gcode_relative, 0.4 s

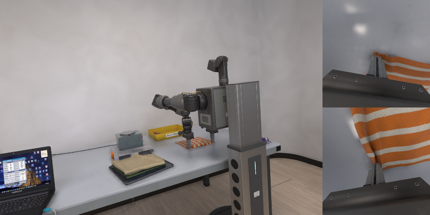R 334 -81 24, 0 0 -100, 100 1 0, 2. L 333 158 22, 0 0 -100, 100 0 0, 3. Base. Camera -987 896 545, 92 -37 -12, -38 -92 -11

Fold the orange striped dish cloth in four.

T1 G91 G1 X5.3 Y-0.1 Z-3.8 A0.0 B0.0 C0.0 S0.0
T2 G91 G1 X5.3 Y0.5 Z-3.5 A0.1 B0.1 C0.5 S5.6
